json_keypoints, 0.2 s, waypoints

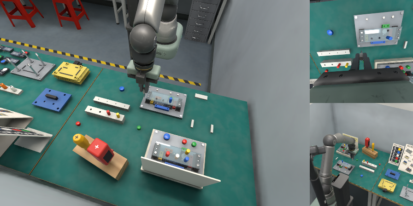R 61 -481 968, -1 -1 -100, 100 -1 -1, 11. Base. Camera 184 -849 1440, -11 55 -83, 97 26 4
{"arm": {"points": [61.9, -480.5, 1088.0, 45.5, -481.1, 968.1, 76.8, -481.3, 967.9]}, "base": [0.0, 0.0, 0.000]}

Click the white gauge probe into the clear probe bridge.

{"arm": {"points": [111.7, -459.3, 1089.0, 101.1, -459.6, 969.0, 121.4, -459.8, 969.0]}, "base": [-0.1, 0.0, 0.000]}
